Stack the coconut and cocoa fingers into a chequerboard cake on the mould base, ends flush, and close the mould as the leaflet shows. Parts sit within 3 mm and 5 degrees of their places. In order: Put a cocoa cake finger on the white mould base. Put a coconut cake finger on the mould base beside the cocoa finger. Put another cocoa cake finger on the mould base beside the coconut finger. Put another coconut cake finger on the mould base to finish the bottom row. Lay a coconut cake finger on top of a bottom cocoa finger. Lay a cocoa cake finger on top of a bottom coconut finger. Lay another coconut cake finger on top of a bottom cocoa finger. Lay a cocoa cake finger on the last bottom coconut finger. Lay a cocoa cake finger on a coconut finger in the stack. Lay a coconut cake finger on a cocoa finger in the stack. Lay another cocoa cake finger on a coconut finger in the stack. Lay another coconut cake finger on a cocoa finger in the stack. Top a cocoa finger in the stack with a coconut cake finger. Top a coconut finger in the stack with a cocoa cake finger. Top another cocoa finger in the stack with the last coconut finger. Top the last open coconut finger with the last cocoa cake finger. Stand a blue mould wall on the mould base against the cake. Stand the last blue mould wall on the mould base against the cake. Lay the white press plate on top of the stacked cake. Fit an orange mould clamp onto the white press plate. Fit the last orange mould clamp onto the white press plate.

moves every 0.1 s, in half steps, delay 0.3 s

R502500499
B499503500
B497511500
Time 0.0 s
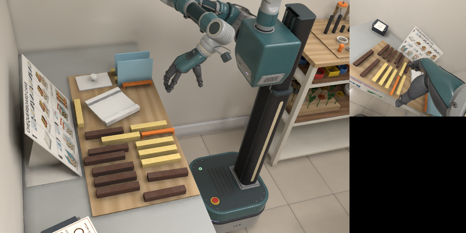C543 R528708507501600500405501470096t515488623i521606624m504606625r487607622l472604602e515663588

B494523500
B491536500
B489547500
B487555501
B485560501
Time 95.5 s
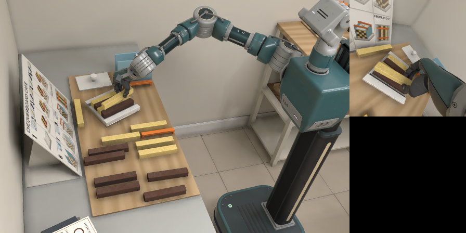C543 R470756548500600500431501572017t515528624i524559626m506560625r490543556l478542551e548690586

hold
hold
hold
R508522494494500505500
R511542491489502507500
R510542495490502505500
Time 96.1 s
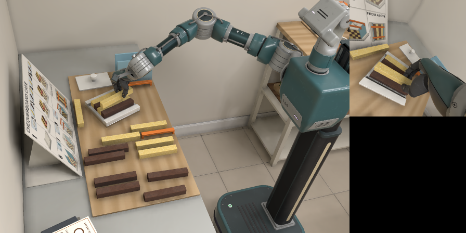C543 R469757549501600500434501575017t515528624i524559626m506560625r490543556l478542551e547690585

R506522495495500503500
R503508497
R502504499
hold
hold
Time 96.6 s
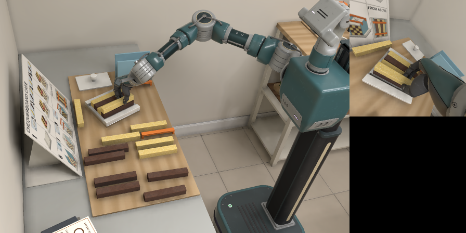C543 R471765548497600494434503575017t515528624i524559626m506560625r490543556l478542551e548694587

hold
R502500499
hold
R502502499
hold
Rt501510497m500496499
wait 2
Rt500505499i500498499m500498499
Rt500500501i500499500m500500499
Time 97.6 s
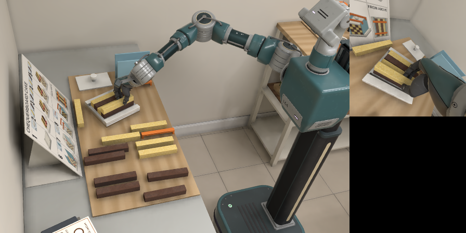C543 R470766548497600494434503575016t515528624i524559626m506560625r490543556l478542551e548695587

Rt500499500i500501500m500501500
Rt500499500i500502500m500502500
Rt500498500i500503500m500502500
Rt500498500i500503500m500503500
Rt500492499i500511499m500509500r500500503l501498502
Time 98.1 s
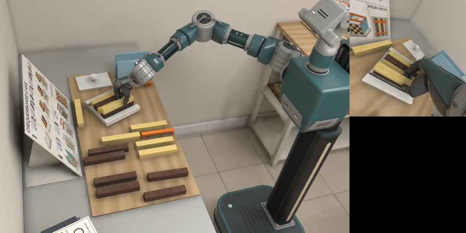C543 R471766548497600494434503575020t515526624i524561626m506561625r490543556l478542551e548695587

Rt500491499i500512499m500511500r500499504l500499503
Rt500494500m500509500r500498507l501498506
Rt500499500i500504500l500500504
Rr500500504l500500502
Rt501502500r500500502l500500502
Rr500500502
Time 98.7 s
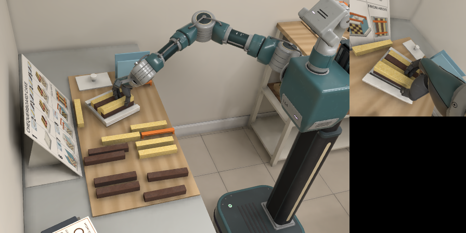C543 R471766548497600494434503575041t514517624i524573625m506572625r490541560l478540554e548695587

R504496499
R505484497r500500501l500500501
R504460493500496500500e502480501
R508448481500488500500
R514452467500476500500l501499501
R518472453500468500500
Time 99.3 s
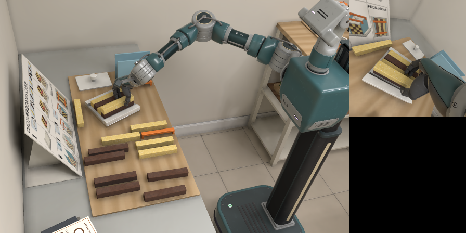C543 R471765548497600494434503575040t515519624i524574625m506574625r490541565l478540558e548694587

R518488447502462501500
R518500445502460499500
R521504444502460499500
R521506444500460500500e499500498
R521506444500460500500e499500498
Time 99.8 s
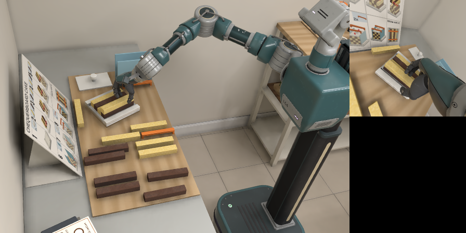C543 R474756539498600494420502560040t515519624i524574625m506574625r490541566l479539559e549690589

R520504446500460500500e497500495
R520504446500462500500e497502495
R520504446500462500500e496502493
R520504446500460500500
R521506444502460501500
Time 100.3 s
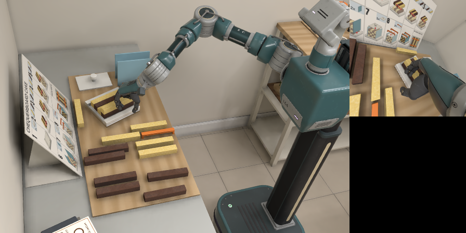C543 R479758525501600495404502528040t515519624i524574625m506574625r490541566l479539559e549690588

R521506444502460501500
R521506444500460500500
R520504446500462500500
R520504446500462500500e492502483
R520504446500460500500e492498479
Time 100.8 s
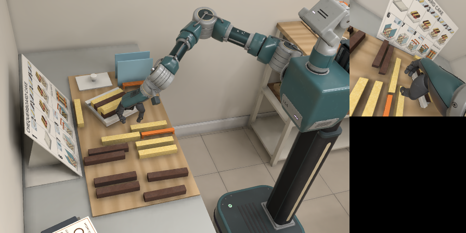C543 R483759511502600497400502492040t515519624i524574625m506574625r490541566l479539559e547691585

R520504446500460500500
R518504445499460502500
R521506444499460502500
R521506444500462500500
R521504444500462500500
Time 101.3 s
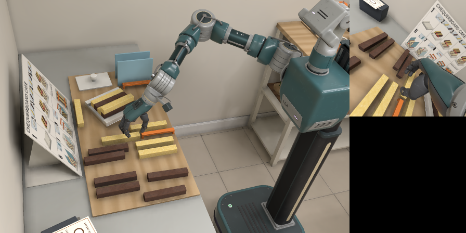C543 R488761497503600498409502458040t515519624i524574625m506574625r490541566l479539559e545691581

R521504444502460501500
R523504444502460501500e489508466
R523506444500460500500e490510464
R523506444499460502500
R520506446499460502500
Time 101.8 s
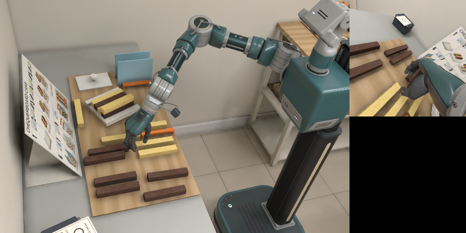C543 R493762483503600499429501430040t515519624i524574625m506574625r490541566l479539559e543694574

R520504446500460500500
R522506446500460500500
R523506444500460500500
R523504444499460502500
R523504444499460502500
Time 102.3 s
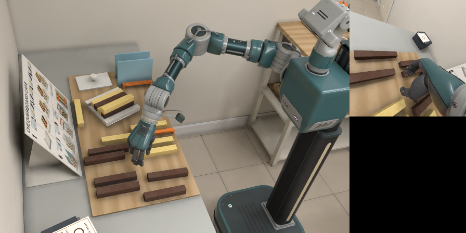C543 R498763469502600500458501409040t515519624i524574625m506574625r490541566l479539559e540698564

R523506444500462500500
R522506446500462500500e501522434
R522504446500460500500
R520504447499460502500
R519506449499464502500
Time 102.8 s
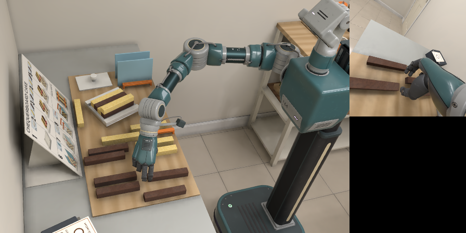C543 R503765455501600500492501400040t515519624i524574625m506574625r490541566l479539559e539706551

R517508457499470502500
R515516471500480500500
R509516484500488500500
R504510495
hold
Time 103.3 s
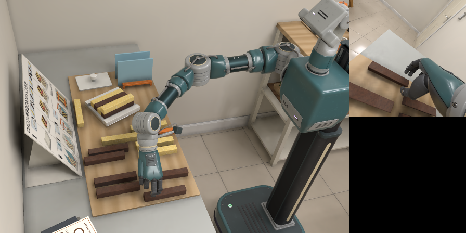C543 R507767442500600500524500403040t515519624i524574625m506574625r490541566l479539559e542710533

hold
hold
hold
hold
R504498499
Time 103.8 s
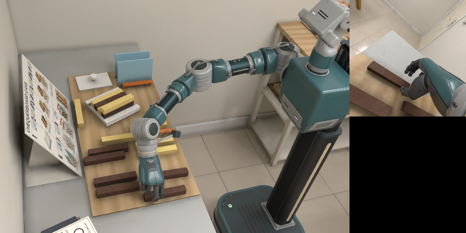C543 R508769440500600500529500404040t515519624i524574625m506574625r490541566l479539559e543712530

hold
R502498501
R502498501
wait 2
R506516502t500504500i500496500m500496500
R507534504
R505540504t500504500i500496500m500496500
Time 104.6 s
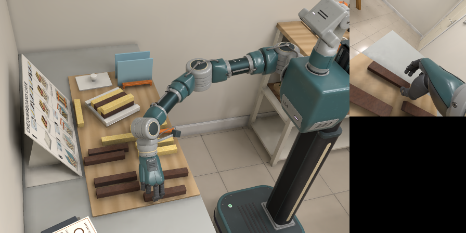C543 R508769441500600500529500404040t515519624i524574625m506574625r490541566l479539559e543712530

R504530501t500504500i500496500m500496500
R504516499i500496500m500496500
Rt500503500i500496500m500496500
Rt500503500i500496500m500496500
Rt500503500i500496500m500496500
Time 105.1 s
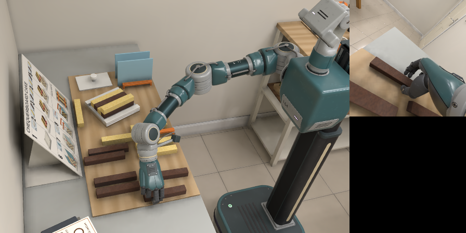C543 R509776441500600500529500404029t515524624i524569625m506568625r490541566l479539559e543716530

Rt500504500i500496500m500496500
Rt499500500i499500500m501500500
Rt500504499i499499499m500499499
Rt500509498i499497499m500497498r500500497l500500498
Rt501510498i500496499m499496499l501500497
Ri500495499m500495499r500500497
Rr500500497l501501497
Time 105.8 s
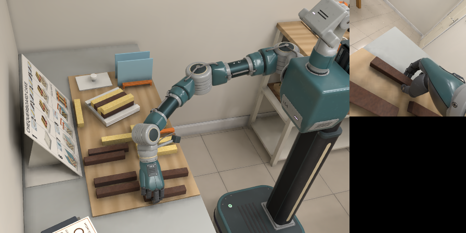C543 R509776441500600500529500404023t515527624i523564625m507564625r490541566l479539559e543716530

Rt501508498i499495499m500494498r500500497
Rt500509498i499495499l500500498
R502494499r500500497l500500498
R501474502500502500500e497482503
R499452510500508500500t501509498r500501497l500501498e490466520
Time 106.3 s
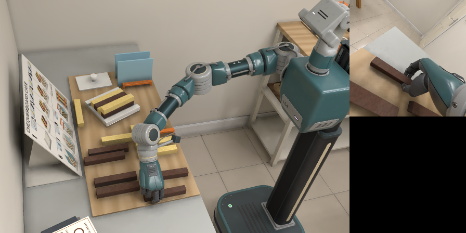C543 R509776441500600500529500404018t515529624i524563625m507563625r490541561l479540555e543716530

R496448528499518502500
R493458546499530502500
R489472559500536500500r499501499l500501499
R486482561500538500500
R486490561500540500500
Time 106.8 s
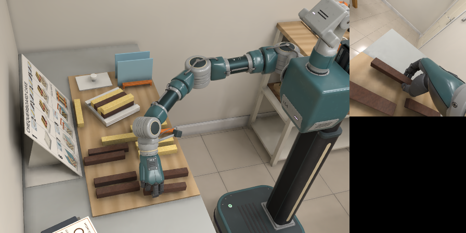C543 R508769444500600500523500403017t515530624i523562625m507562625r490541557l479540552e541711536

R486490561500540500500r500501499l500501499e502470571
R488490561500540500500
R486488561500540500500
R486488561500540500500
R486490561500540500500
